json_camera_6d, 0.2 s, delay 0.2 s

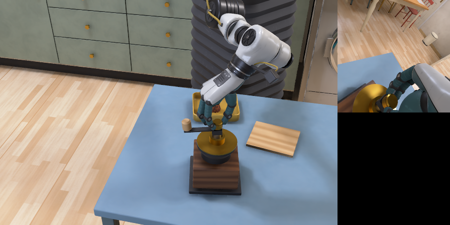R 123 24 1119, 3 79 61, -95 22 -24, 18, tips 14 29 124, 24 61 125, 6 61 125, -10 42 56, -22 42 51. Base. Camera 902, -3 -79 -61
{"arm": {"position": [0.123, 0.024, 1.119], "rotation": [0.320, 0.570, -0.757, -0.947, 0.217, -0.237], "gripper": 0.018, "thumb": [0.014, 0.029, 0.124], "index": [0.024, 0.061, 0.125], "middle": [0.006, 0.061, 0.125], "ring": [-0.010, 0.042, 0.056], "little": [-0.022, 0.042, 0.051]}, "base": [0.000, 0.000, 0.000]}

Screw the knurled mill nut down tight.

{"arm": {"position": [0.125, 0.024, 1.119], "rotation": [0.002, 0.612, -0.791, -1.000, 0.019, 0.011], "gripper": 0.021, "thumb": [0.014, 0.026, 0.124], "index": [0.024, 0.064, 0.125], "middle": [0.006, 0.064, 0.125], "ring": [-0.011, 0.042, 0.056], "little": [-0.021, 0.041, 0.051]}, "base": [0.000, 0.000, 0.000]}
